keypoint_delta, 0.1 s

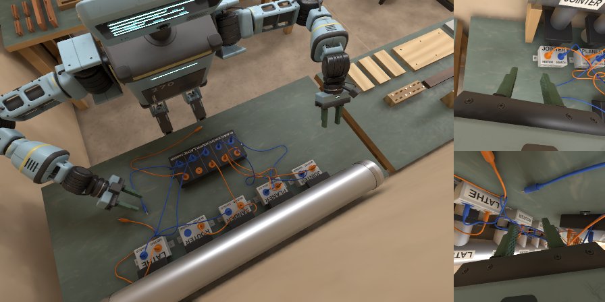R -321 851 147, 77 59 -25, 2 37 93, 47. L 408 736 429, 18 79 -59, -96 0 -28, 44. Base. Camera 935, 2 92 39, 100 -2 0

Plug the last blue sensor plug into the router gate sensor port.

R511507499491506495517477500 L500500500
